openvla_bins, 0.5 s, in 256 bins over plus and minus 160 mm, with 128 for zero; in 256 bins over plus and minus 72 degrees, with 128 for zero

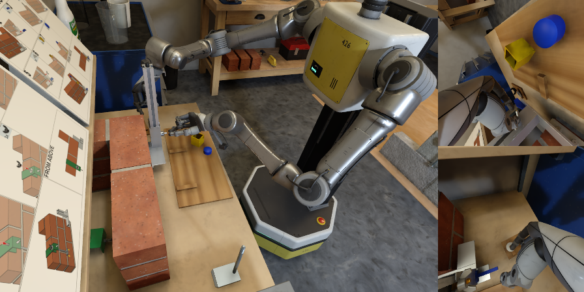R -278 -137 972, 18 95 26, -88 4 48, 34, tips 13 16 134, 16 85 135, 7 47 80, -11 43 71. L -176 -53 936, -95 31 -7, 22 46 -86, 4, tips 16 -35 133, 17 -65 134, 6 -47 79, -11 -43 70. Base. Camera 732, 9 -71 -70

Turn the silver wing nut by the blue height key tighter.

128 128 128 128 128 128 82 128 128 128 128 128 128 128 128 128 128 128 128 126 130 126 144 119 129 2 128 127 128 128 129 128 129 128 127 128 127 127 128 128 128
